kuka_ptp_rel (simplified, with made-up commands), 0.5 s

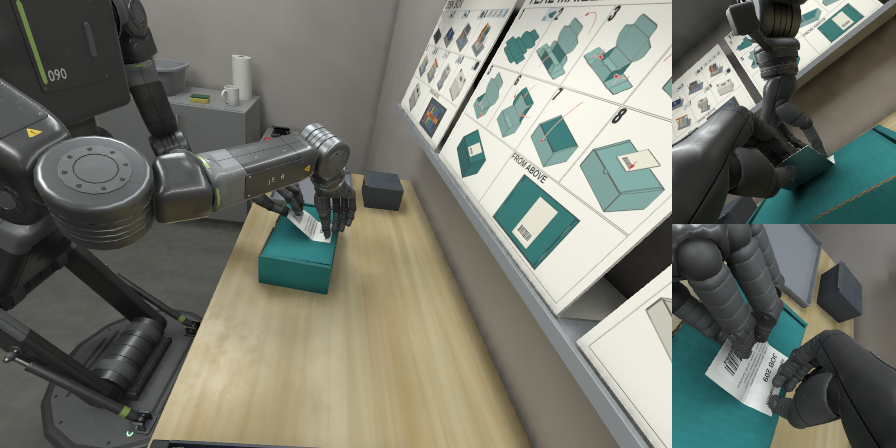R joints 65 15 -69 69 73 -63 -40, 546 5 910, 15 -14 -98, 14 98 -12, 9, tips 15 34 125, 21 56 125, 4 60 125, -12 60 121, -27 62 109. L joints 7 12 -49 107 -69 -50 74, 467 18 934, 81 -2 -59, -58 4 -81, 0, tips 15 -41 124, 21 -54 125, 4 -54 126, -13 -52 121, -28 -51 109. Torso joints 360. Base. Camera 553 -571 1303, 1 84 -55, 99 7 13

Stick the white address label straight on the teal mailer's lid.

R: PTP_REL {A1 -0.01, A2 -0.02, A3 0.04, A4 -0.22, A5 0.07, A6 0.04, A7 -0.22}
R: GRIP(14.6)
R: SET_index({index_x 0.2, index_y 3.7, index_z -0.2})
L: PTP_REL {A1 2.84, A2 -1.46, A3 2.43, A4 4.41, A5 20.79, A6 -6.58, A7 -16.08}
L: GRIP(22.6)
L: SET_thumb({thumb_x 0.0, thumb_y 13.9, thumb_z -1.0})
L: SET_index({index_x 0.1, index_y -9.7, index_z 0.1})
L: SET_middle({middle_x 0.0, middle_y -10.1, middle_z -0.2})
L: SET_ring({ring_x 0.0, ring_y -9.9, ring_z 0.9})
L: SET_little({little_x -0.5, little_y -11.4, little_z -0.1})
